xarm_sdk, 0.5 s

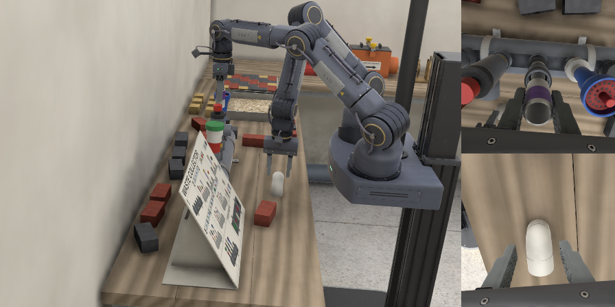R 345 24 84, 0 0 -100, 100 -6 0, 52. L 561 -97 300, 0 0 -100, 0 -100 0, 31. Base. Camera 415 1753 859, 5 -92 -38, -100 -7 5
right.set_servo_cartesian([345.1, 23.8, 84.0, 180.0, 0.0, 86.6])
right.set_gripper_position(405)
left.set_servo_cartesian([560.7, -97.3, 299.7, -179.9, 0.0, 0.0])
left.set_gripper_position(239)
base.move(0.0, 0.0, 0.0)

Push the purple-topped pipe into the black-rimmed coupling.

right.set_servo_cartesian([344.6, 24.0, 21.5, 180.0, 0.1, 86.5])
left.set_servo_cartesian([561.7, -97.6, 263.5, -180.0, 0.0, 0.0])
left.set_gripper_position(0)
base.move(-0.1, 0.1, 0.0)
